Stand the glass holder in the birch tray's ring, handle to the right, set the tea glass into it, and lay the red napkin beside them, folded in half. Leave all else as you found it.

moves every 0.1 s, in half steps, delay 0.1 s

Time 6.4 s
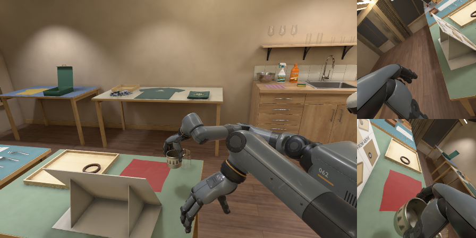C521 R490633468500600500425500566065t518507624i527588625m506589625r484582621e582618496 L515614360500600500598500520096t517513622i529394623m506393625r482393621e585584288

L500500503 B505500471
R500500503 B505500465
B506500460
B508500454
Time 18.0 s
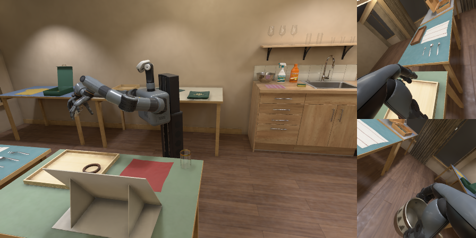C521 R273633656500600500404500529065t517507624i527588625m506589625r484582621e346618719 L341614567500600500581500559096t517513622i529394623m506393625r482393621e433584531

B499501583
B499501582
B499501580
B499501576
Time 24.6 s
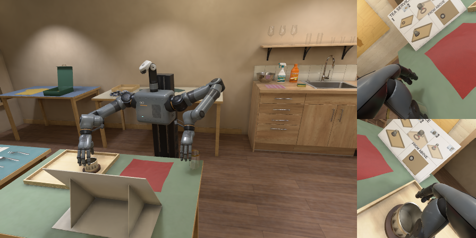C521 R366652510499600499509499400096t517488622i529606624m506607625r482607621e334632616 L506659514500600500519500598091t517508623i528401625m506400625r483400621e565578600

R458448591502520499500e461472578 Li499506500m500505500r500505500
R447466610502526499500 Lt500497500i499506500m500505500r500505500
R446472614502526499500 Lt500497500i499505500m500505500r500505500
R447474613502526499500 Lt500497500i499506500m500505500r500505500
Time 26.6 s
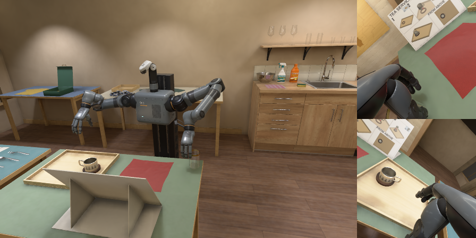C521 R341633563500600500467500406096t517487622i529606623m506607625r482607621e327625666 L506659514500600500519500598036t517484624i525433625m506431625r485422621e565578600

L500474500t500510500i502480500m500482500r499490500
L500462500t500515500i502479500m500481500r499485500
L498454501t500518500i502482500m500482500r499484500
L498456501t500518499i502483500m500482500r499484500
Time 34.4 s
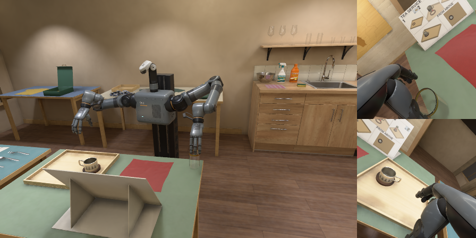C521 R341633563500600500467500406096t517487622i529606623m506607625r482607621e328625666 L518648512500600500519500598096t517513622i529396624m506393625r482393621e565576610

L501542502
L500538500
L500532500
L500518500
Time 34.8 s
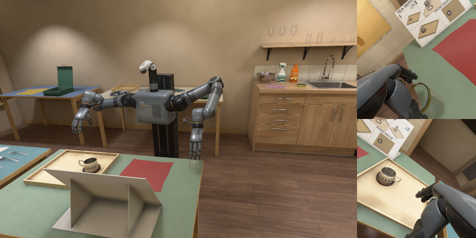C521 R341633563500600500467500406096t517487622i529606623m506607625r482607621e328625666 L518657513500600500519500598096t517513622i529396624m506393625r482393621e565576607

L500506500
hold
hold
L500500500t500497501i500502501m500503500r500503500
Lt500495502i500505501m500505500r500505500
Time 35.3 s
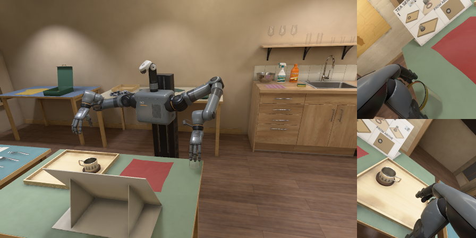C521 R341633563500600500467500406096t517487622i529606623m506607625r482607621e328625666 L518658513500600500519500598096t517512622i529396624m506394625r482394621e565576607

hold
Lt500496501i500505500m500504500r500504500
Lt500494501i500504500m500504500r500504500
Lt500494500i500504500m500504500r500504500
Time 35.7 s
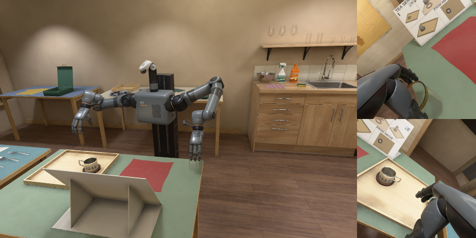C521 R341633563500600500467500406096t517487622i529606623m506607625r482607621e328625666 L518658513500600500519500598090t517507624i528403625m506399625r483399621e565576607

Li500504500m500504500r500504500
Lt500497500m500504500r500504500
Lt500496500i500503500m500504500r500504500
Lt500495500i500503500m500504500r500504500
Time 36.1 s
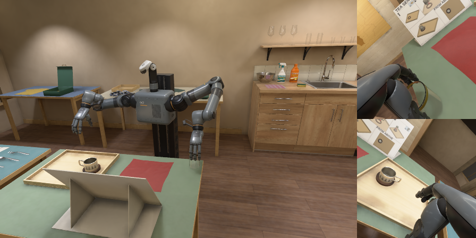C521 R341633563500600500467500406096t517487622i529606623m506607625r482607621e328625666 L518658513500600500519500598078t517500624i528407625m506405625r483405621e565576607

Li500503500m500505500r500504500
Lt500496500i500503500m500505500r500504500
Lt500496500i500503500m500505500r500504500
Lt500496500i500503500m500505500r500504500
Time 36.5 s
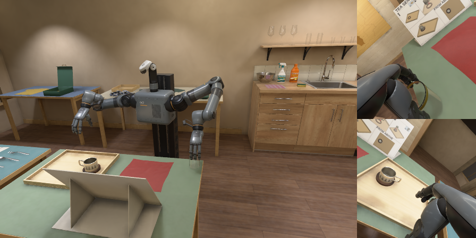C521 R341633563500600500467500406096t517487622i529606623m506607625r482607621e328625666 L518658513500600500519500598068t517495624i527411625m506410625r484410621e565576607

Lt500496500i500503500m500505500r500504500
Lt500496500i500503500m500505500r500504500
Lt500496500i500504500m500505500r500505500
Lt500501500m500500499r500505500
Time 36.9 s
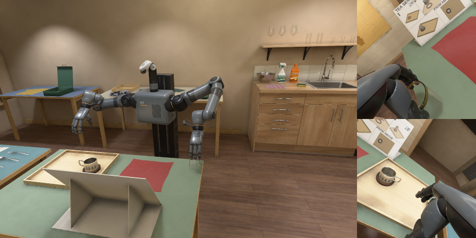C521 R341633563500600500467500406096t517487622i529606623m506607625r482607621e328625666 L518658513500600500519500598061t517492624i527414625m506415625r484415621e565576607

Lt500494500i500502500m500502500r500505500
Lt501478498i499509500m500506499
Lt502464493i499518498m500511498
Lt503461491i498521497m500513498
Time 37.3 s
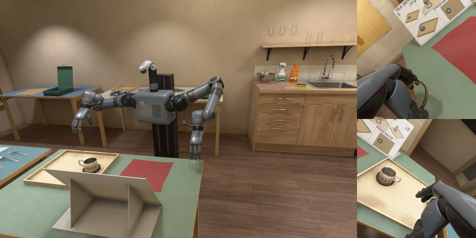C521 R341633563500600500467500406096t517487622i529606623m506607625r482607621e328625666 L518658513500600500519500598057t517489624i527415625m506415625r484420621e565576607

Lt503461490i498524496m500516497r500501500
Lt504462490r500502500
Lt505462490
hold
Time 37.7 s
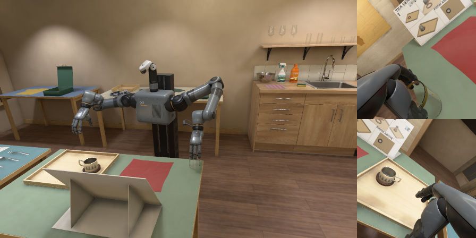C521 R341633563500600500467500406096t517487622i529606623m506607625r482607621e328625666 L518658513500600500519500598056t515488624i527415625m506415625r485421621e565576607

hold
hold
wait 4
L500482500
L497460500
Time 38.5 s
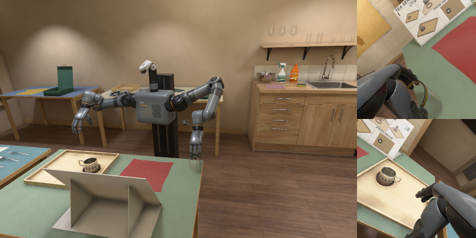C521 R341633563500600500467500406096t517487622i529606623m506607625r482607621e328625666 L518658513500600500519500598056t516488624i527415625m506415625r485422621e565576607

L487436500
L469424500500502500500
L432440499500508500500t506462490
L397466496501510502500
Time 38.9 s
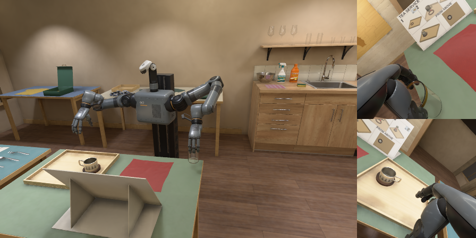C521 R341633563500600500467500406096t517487622i529606623m506607625r482607621e328625666 L514645512500600499520500598056t516488624i527415625m506415625r485422621e565576608

L383484495501512502500
L380490495500512500500
L380490495500512500500
L378490496498512501500
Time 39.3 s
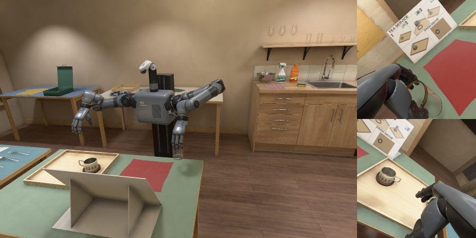C521 R341633563500600500467500406096t517487622i529606623m506607625r482607621e328625666 L488641512500600500529500596056t517488624i527415625m506415625r485422621e564582587

L378490496498512501500
R500500500 L380490495500512500500e447538384
L378488496500512500500e430530389
L378490496497512500500e418524399
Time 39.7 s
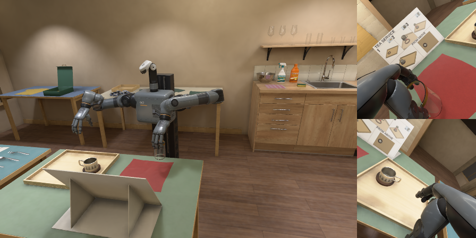C521 R341633563500600500467500406096t517487622i529606623m506607625r482607621e328625666 L462639510500600500537500593056t518488624i527415625m506415625r485422621e553591562

L378492496498514501500
L377490497498514501500
L378490496500512500500
L379490498500512500500
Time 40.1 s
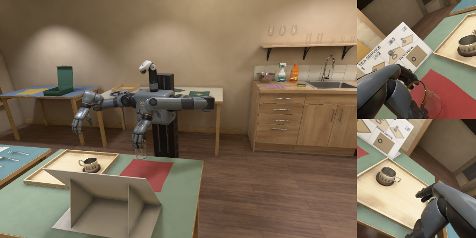C521 R341633563500600500467500406096t517487622i529606623m506607625r482607621e328625666 L435637510500600500546500589056t518488624i527415625m506415625r485422621e532595544

L379490498498512501500
L379490498498512501500
L378490496498512501500
L378492496498512501500
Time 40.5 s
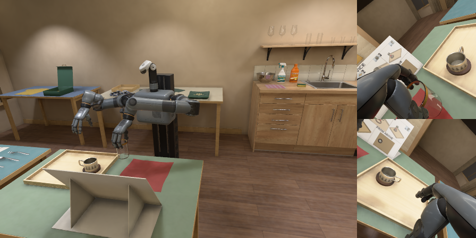C521 R341633563500600500467500406096t517487622i529606623m506607625r482607621e328625666 L409635509501600500553499585056t518488624i527415625m506415625r485422621e508596536

L378496496500514503500
L381500496500514503500
L385502495498512501500
L393502495498510501500
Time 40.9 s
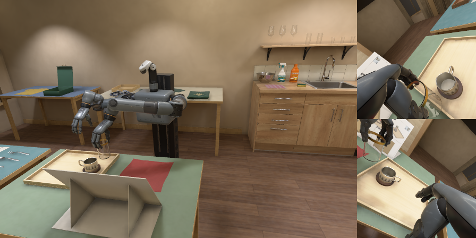C521 R341633563500600500467500406096t517487622i529606623m506607625r482607621e328625666 L386635508501600501560499580056t518488624i527415625m506415625r485422621e489596536

L417502496498508501500
L443500497498506504500
L472498497498504504500
hold
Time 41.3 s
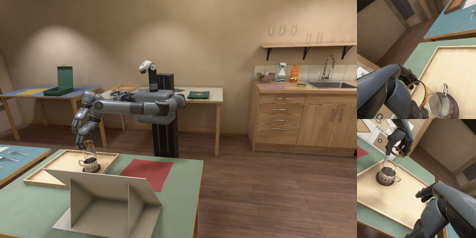C521 R340633563500600500467500406096t517487622i529606623m506607625r482607621e328625666 L366635508500600500565500576056t518488624i527415625m506415625r485422621e470597542

hold
hold
hold
hold
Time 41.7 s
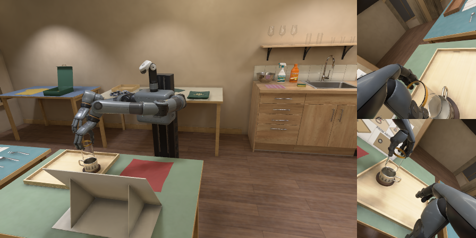C521 R341633563500600500467500406096t517487622i529606623m506607625r482607621e328625666 L366635508500600500565500576056t518488624i527415625m506415625r485422621e470597542

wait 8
Lt503462490
hold
hold
hold
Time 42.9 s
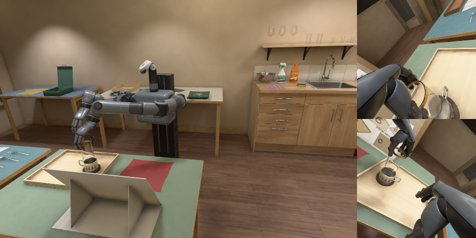C521 R341633563500600500467500406096t517487622i529606623m506607625r482607621e328625666 L366635508500600500565500576056t517488624i527415625m506415625r485422621e470597542

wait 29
Lt505462490
hold
hold
hold
hold
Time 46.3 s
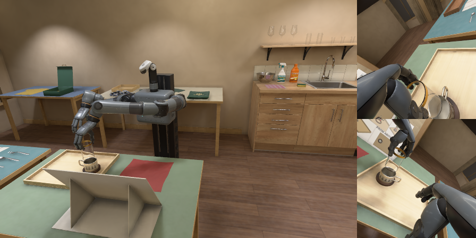C521 R341633563500600500467500406096t517487622i529606623m506607625r482607621e328625666 L366635508500600500565500576056t517488624i527415625m506415625r485422621e470597542

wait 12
L499512506503500497500
L497524513505500496500
L499526511
L499524506
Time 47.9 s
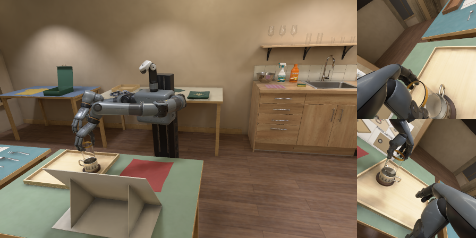C521 R341633563500600500467500406096t517487622i529606623m506607625r482607621e328625666 L366639509502600502565498576056t517488624i527415625m506415625r485422621e469598542

L501524502
L501528502
L500538500
L500546500
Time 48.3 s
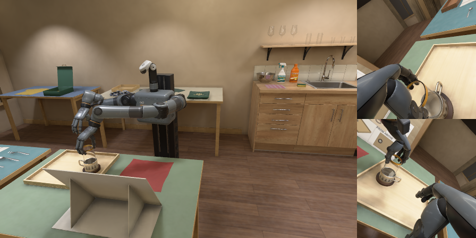C521 R341633563500600500467500406096t517487622i529606623m506607625r482607621e328625666 L366646510501600502565498576056t517488624i527415625m506415625r485422621e470601541

L500546500
L500540500
L500530500
L500522500
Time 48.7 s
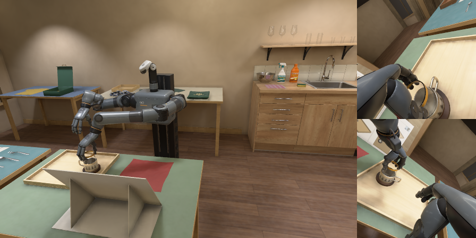C521 R341633563500600500467500406096t517487622i529606623m506607625r482607621e328625666 L366655510501600502565498576056t517488624i527415625m506415625r485422621e470605541

hold
hold
L502508499
hold
hold
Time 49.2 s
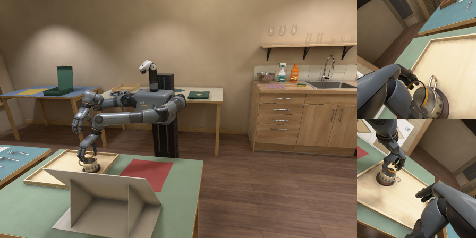C521 R341633564500600500467500406096t517487622i529606623m506607625r482607621e328625666 L366655510501600501565499576056t517488624i527415625m506415624r485422621e470605541

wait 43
Lt503462490m500515498
hold
hold
hold
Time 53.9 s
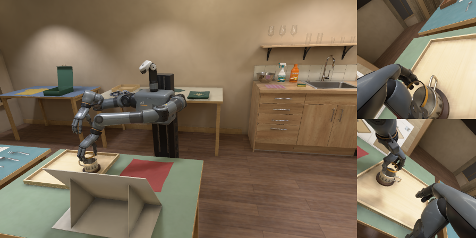C521 R341633564500600500467500406096t517487622i529606623m506607625r482607621e328625666 L366655510501600501565499576056t517488624i527415625m506415625r485422621e470605541

hold
hold
hold
hold
hold
hold
hold
hold
hold
hold
hold
hold
hold
hold
hold
hold
hold
hold
Lt505462490
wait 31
Lt506462490m499515498
hold
hold
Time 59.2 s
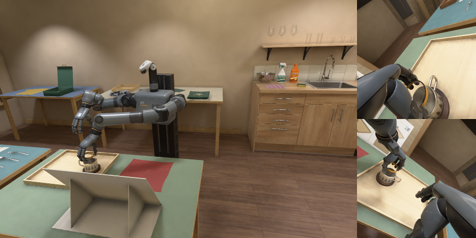C521 R341633564500600500467500406096t517487622i529606623m506607625r482607621e328625666 L366655510501600501565499576056t518488624i527415625m506415625r485422621e470605541

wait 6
Lt503462490m499515498
hold
hold
hold
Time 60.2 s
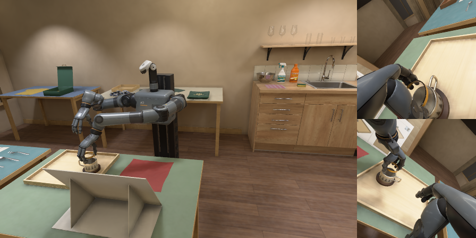C521 R341633564500600500467500406096t517487622i529606623m506607625r482607621e328625666 L366655510501600501565499576056t519488624i527415625m506415625r485422621e470605541

hold
hold
hold
Lt502462490
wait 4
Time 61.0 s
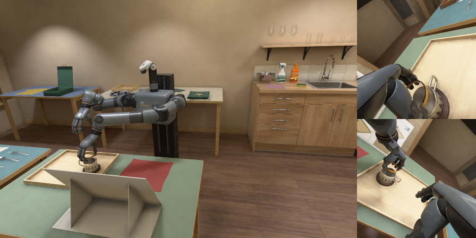C521 R341633564500600500467500406096t517487622i529606623m506607625r482607621e328625666 L366655510501600501565499576056t517488624i527415625m506415625r485422621e470605541

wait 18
Lt503472495i499517499m500511499
L502506499t501492499i500505500m500503500
Lt500501500i500499500m500499500r500499500
Lt500501500i500499500m500499500r500498500
Lt500501500i500498500m500498500r500497500
Lt500501500i500498500m500498500r500497500
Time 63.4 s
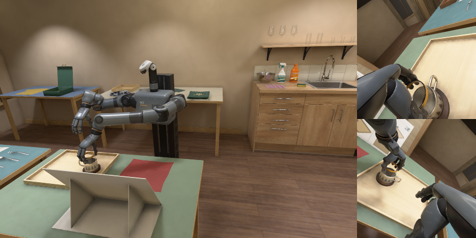C521 R341633563500600500467500406096t517487622i529606623m506607625r482607621e328625666 L366656510501600501565498576061t517491624i527413625m506413625r484420621e470605541

Lt500506500i501494500m500494500r499492500
Lt500513500i501489500m500489500r499487500
Lt500514500i501490501m500487500r499485500
Lt500509500i501493500m500492500
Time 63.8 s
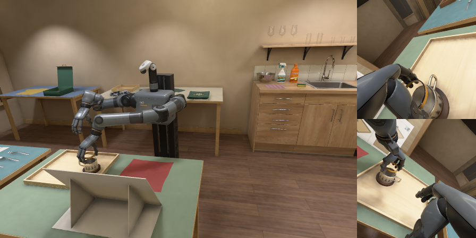C521 R341633563500600500467500406096t517487622i529606623m506607625r482607621e328625666 L366656510501600502565498576079t517500624i528404625m506404625r484409622e470606541

Lt500503500i500499500m500499500
Li500501499m500502500
Lt500499500i500497499
hold
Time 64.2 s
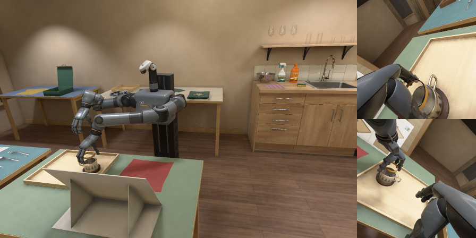C521 R341633563500600500467500406096t517487622i529606623m506607625r482607621e328625666 L366656510501600502565498576086t517505624i528404626m506401625r483402621e470605541

hold
L500496500
L500478500
L501454502t500498500i500497499m500502500r500502500
L510430502500498500500t500492500i500503499m500507500r501507500
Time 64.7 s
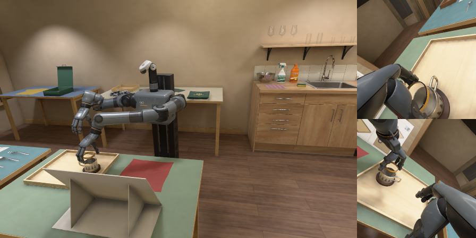C521 R341633563500600500467500406096t517487622i529606623m506607625r482607621e328625666 L366651510501600502565498576085t517504624i528403626m506402625r483403621e470603541

R503500497t500508502i500498501m500497500r500497500 L527420504500496500500t500489500i499506499m500511500r501511500
R518506480t500514502i499492502m500492500r501492500 L566446508500492500500t500490500m500511500r501511500
R537512460500498500500t500517501i499489501m500489499r501489500 L604484511500488500500t500497500i499506499m500505500r500504500e604492472
R562520450t500512500i499489500m500489500r501489499 L627512510500484500500t500497500i499507500m500504500r500503500e619504475
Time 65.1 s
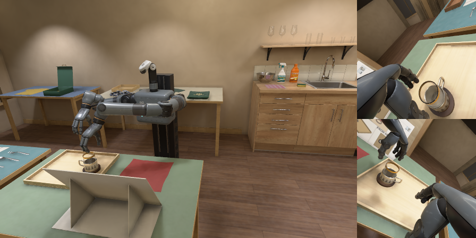C521 R344635559500600500468500405082t517500624i528598626m506599625r483599621e326621663 L379640511501600501561499579065t517493624i527410625m506413625r484414621e483598537

R582528449500498500500t500509500i499493499m500488500r501489500 L630520510500484500500i500499500m500501500e620506485
R593532453497496500500t500505500i499493499m500488500r501489500e492498429 L625524514500484500500t501485499i500504500m500505499
R600534455497496500500t500506500i500499500m500499500r500496500e498530409 L624528516500484500500t500498500i500502500m500502500
R605534458499494498500t501518498i500493500m500499499r500497500 L624530516502484499500i500502500m500501500
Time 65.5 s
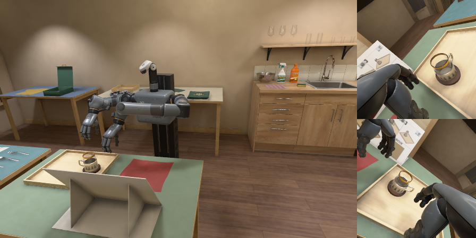C521 R363641549500600500470500405062t517509624i527588625m506587625r484586621e324620647 L406645514499600500551500586053t517485624i527415625m506417624r484415621e509599536

R605534461t500500499i500497500m500497500r500498500 L624530513502486499500t500501500m500501500
R606534465497496500500t500496500i500496500 L624530513502486499500t500503500i500501500m500499500
R607534470497494500500 L625530514499484498500
R607534473i500499500 L625530514499484498500m500499500
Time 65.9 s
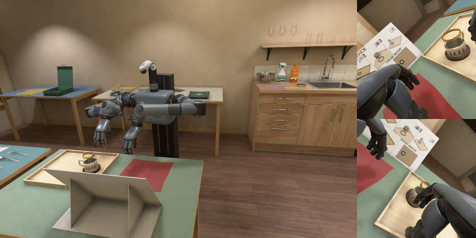C521 R383648541500600499473499404056t517512623i527585625m506585624r484585621e327627630 L429650516499600500542500591056t517489624i527415625m506416625r484415621e527598541

R605534474500496500500 L622532514500484500500
R605534477500496500500t500499500 L622532514502484499500
R604534479500496500500 L622530514500486497500
R600534483497496500500 L619526514499486498500
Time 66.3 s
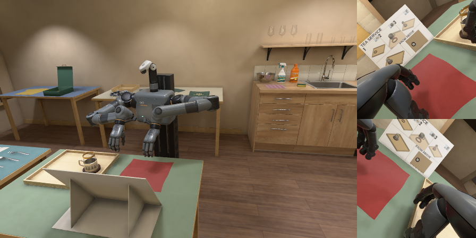C521 R409656535499600499476499403058t517510624i527584625m506584625r484585621e341636606 L459657519499600499530501595058t517490624i527416625m506416625r484415621e554593562

R592530487497496500500e554512443 L611524513500486500500
R572522493499496498500 L587520512500488500500
R550516498 L560514508500492500500
R524510501 L528508503
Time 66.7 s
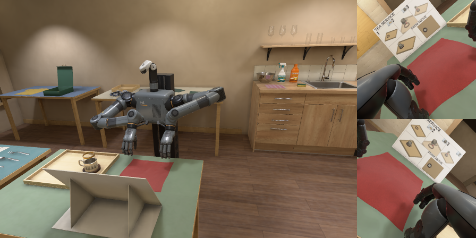C521 R426662533499600498478498402058t517510624i527584625m506584625r484585621e351638597 L479662522499600498522502598058t517490624i527416625m506416625r484415621e563586580

R507502502 L507502499
L500500500
hold
R499502498 L500502500
R499518496 L499518496
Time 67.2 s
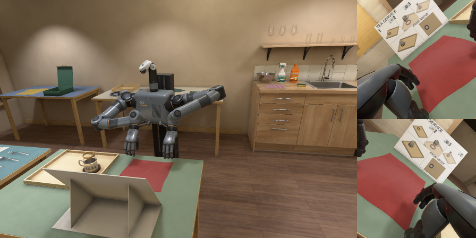C521 R426662533500600498478498402058t517510624i527584625m506584625r484585621e352639596 L480662522499600498522502598058t517490624i527416625m506416625r484415621e563586581

R498538491 L500538490
R500548490 L498548488
R499550493 L498548491
R499538496 L499538496
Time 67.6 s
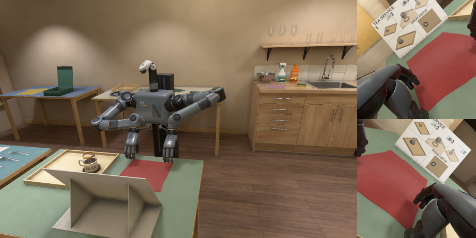C521 R426670532500600498478498402058t517510624i527584625m506584625r484585621e352642598 L479670520499600499522502598058t517490624i527416625m506416625r484415621e562590576

R499526498 L500528500
R500522500 L500522500
R500520500 L500518500
L500512500
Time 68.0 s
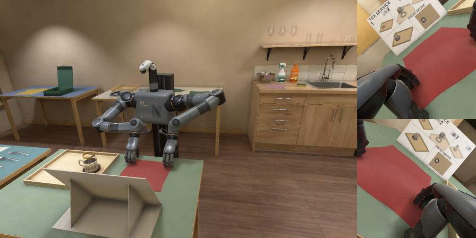C521 R426675531500600498478498402058t516509623i527584625m506584624r484585621e352643599 L479676519499600498522502598058t517491624i527416625m506416625r484415621e562592574

hold
R500516500
hold
hold
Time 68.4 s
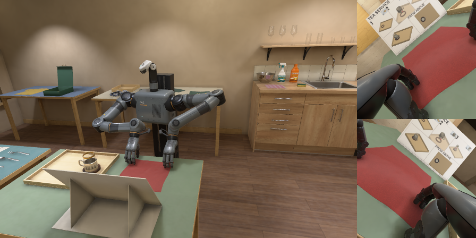C521 R426675531500600498478498402058t516509623i527584625m506584624r484585621e352643599 L479676520499600499522501598058t516490624i527416625m506416625r484415621e561592573

R500512500
R500510500t501504501i500498500m500497501r500497500 L502510499t501498500i500501499m500503500r500503500
Rt501506500i500496499m500495500r500495500e496496498 Lt501495500i500503499m500505500r500505500
Rt500505500i500495500m500495500 Li500504500m500505500
Ri500495500m500495500r500495500 Li500505500m500505500r500505500
